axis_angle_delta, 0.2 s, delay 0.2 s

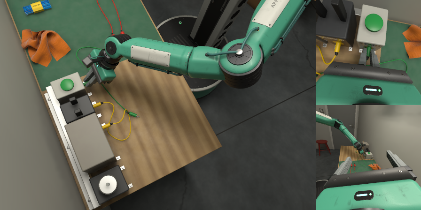R 411 -430 1217, 55 83 -8, 79 -48 38, 110. L 731 46 854, 60 -14 -79, -23 -97 0, 12. Base. Camera 830 420 1706, -27 -17 -95, -77 63 11

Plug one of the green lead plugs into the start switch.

right position: 0.0 0.0 0.0
left position: -0.1 0.0 0.0; gripper: 2.8
base: 0.0 0.0 0.0
